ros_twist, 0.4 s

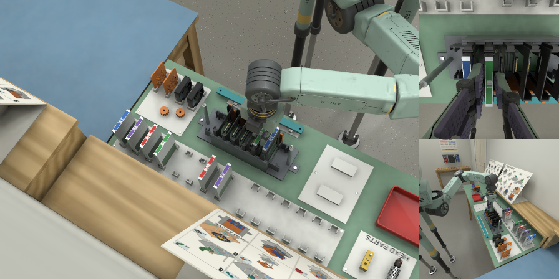R 601 -104 114, 0 0 -100, -15 -99 0, 14. Base. Camera 1029 35 1146, -33 -22 -92, -39 92 -9

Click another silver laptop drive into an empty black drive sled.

twist: {linear: {x: 0.039, y: -0.015, z: 0.075}, angular: {x: 0.00, y: 0.00, z: 0.00}}
gripper: {position: 0.024}
cmd_vel: {linear: {x: 0.000, y: 0.000}, angular: {z: 0.000}}
